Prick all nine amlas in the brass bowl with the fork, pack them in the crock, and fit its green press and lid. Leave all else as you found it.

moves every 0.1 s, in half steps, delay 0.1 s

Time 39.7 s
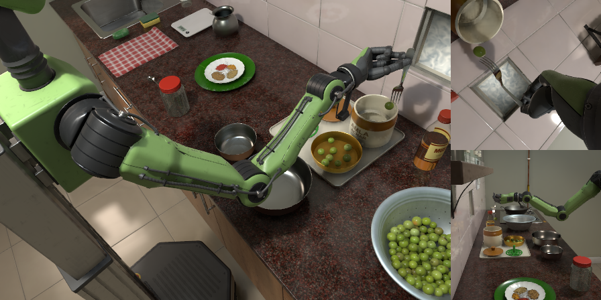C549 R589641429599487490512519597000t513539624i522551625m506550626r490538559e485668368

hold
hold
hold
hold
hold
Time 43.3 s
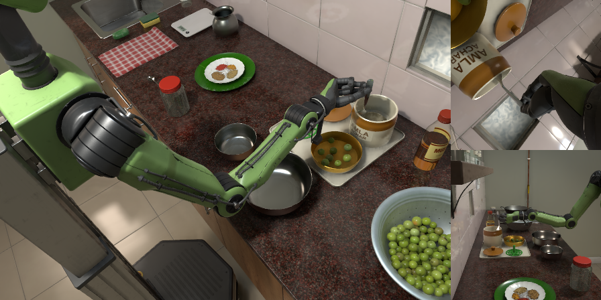C549 R573670441599490502500521598000t513539624i522551625m506550626r490538559e470681370

R531410509501504494500
R509410493
R475428472502502496500
R432458449502498496500
R403488432502496496500
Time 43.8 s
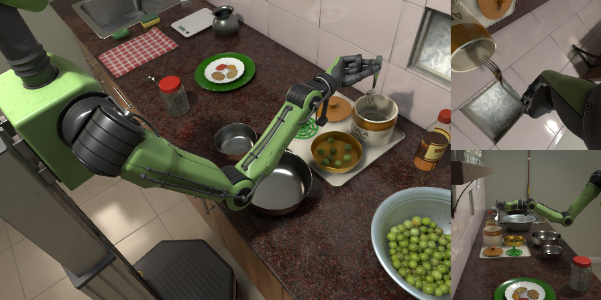C549 R573650439599486500503520598000t513539624i522551625m506550626r490538559e475677372

R394522428501492494500
R401546432499488491500
R420566444498486490500
R442570458499486493500
R468556478500490496500
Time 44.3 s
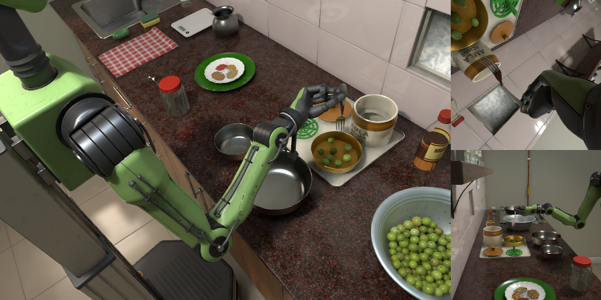C549 R548660422598480510494521598000t513539624i522551625m506550626r490538559e460686345

R488534493
R498518499
R500510500
hold
hold
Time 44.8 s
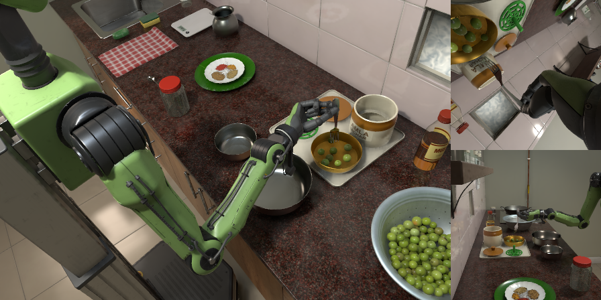C549 R545667421597479513491521597000t513539624i522551625m506550626r490538559e454687337

hold
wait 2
R499500497
R500512496499500502500
R502570496
R501618498500498500500
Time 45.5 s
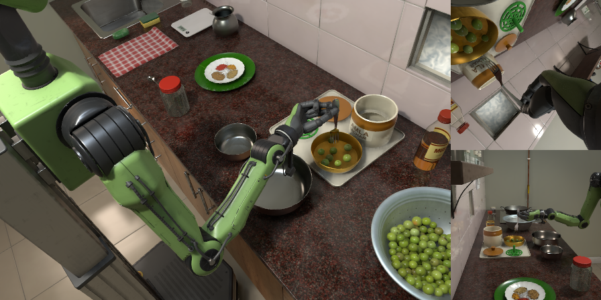C549 R545668420597479513491521597000t513539624i522551625m506550626r490538559e454687337

R498568499
R500478500499500502500
R513430501498506510500
R524416504500510515500
R525428508502510512500
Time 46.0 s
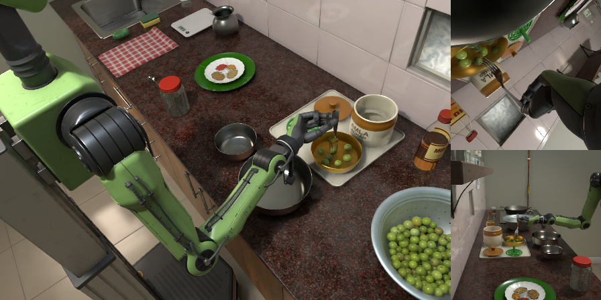C549 R546675420598482513491521597000t513539624i522551625m506550626r490538559e453688338

R520444513500506504500
R512464512500504500500
R506480507
R504492502
hold
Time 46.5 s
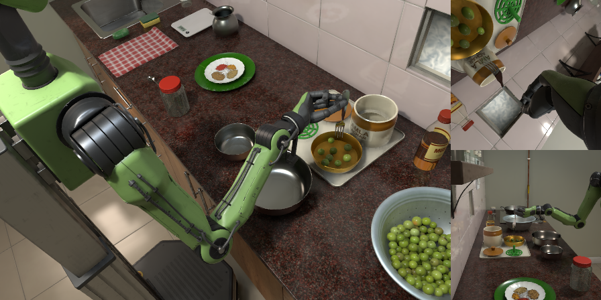C549 R551662422599487507496520598000t513539624i522551625m506550626r490538559e460686344

hold
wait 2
Rt503506499i502500500m500496498r500503507
Rt504517494i500494498m499491495r500503505
Rt505528488i498489495m498485491r500503502
Rt505532484i497485493m497483489r500500497
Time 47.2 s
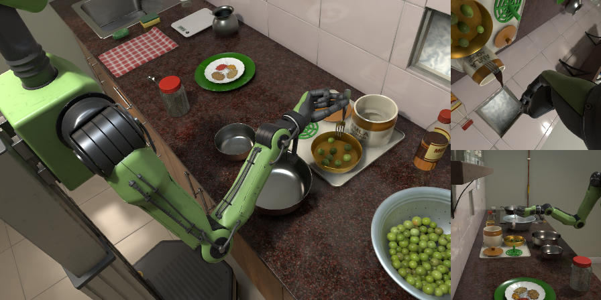C549 R551662422599487507496520598000t514539624i523552625m507550626r490540563e460686344

Rt505532484m497482489r500500497
Rr500500497
Rm497481488r500498498
Ri493489494m497484490
hold
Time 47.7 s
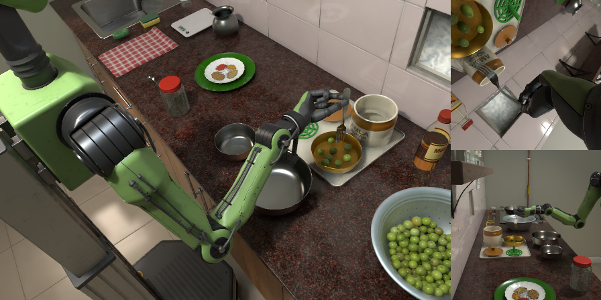C549 R551662422599487507496520598000t513540624i527549624m507551627r490540560e460686344

hold
Rm496483490
hold
hold
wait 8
R486510496510496502500
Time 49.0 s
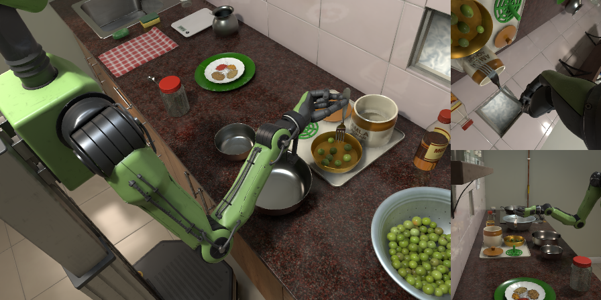C549 R551662422599487507496520598000t513540624i525550624m508551627r490538559e460686344

R475520492520490504500
R470524489525488507500
R473534491524488506500
R485586496514492504500
R496626498
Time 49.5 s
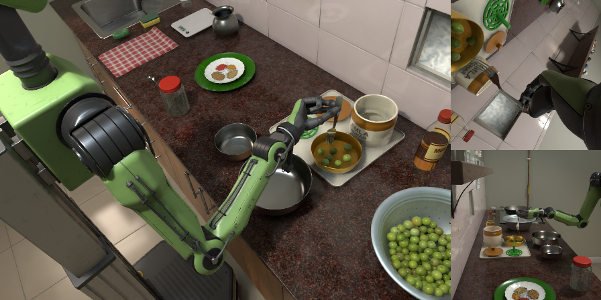C549 R546667420599489513488504599000t513540624i524550624m508551627r490538559e455686337

R498568499
R498476499501500498500
R494436498501498494500
R493422501500496489500
R499432506499500491500
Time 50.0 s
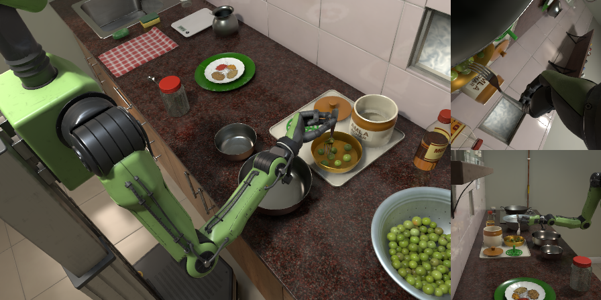C549 R544675420598487515485502599000t511541623i524549624m508552627r490538559e452687336

R510444513500502496500
R512464512501504498500
R508480508
hold
hold
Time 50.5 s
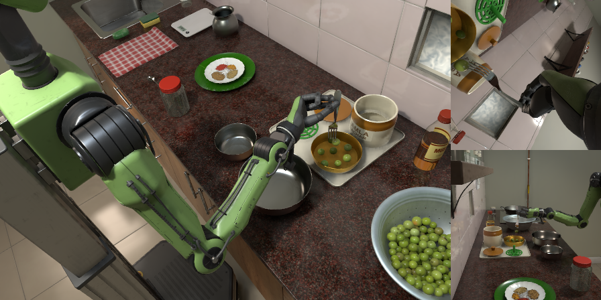C549 R546663422598483514487502599000t511541623i524549624m508552627r490538559e456686338

hold
R500500500
R504498502
R513488506503502499500
R527474514504504500500
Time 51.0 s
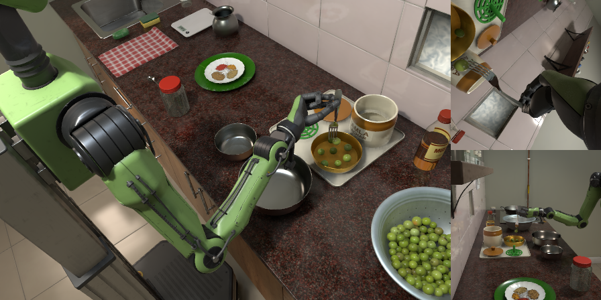C549 R546662422598483513487502599000t511541623i524549624m508552627r490538559e457686338

R551456528509506499500
R573446542511508500500
R594454555509510499500
R602470566506510501500
R599494568502510501500
